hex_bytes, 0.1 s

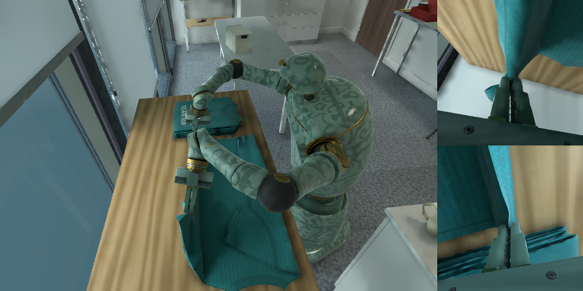R -141 749 907, -22 98 -2, -97 -22 -12, 4. L -119 648 423, -20 68 -71, 98 14 -14, 4. Base. Camera 1617, -3 68 74, 100 4 0

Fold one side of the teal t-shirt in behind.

800800800800800800FFF8047FB805800800800F2A800800800
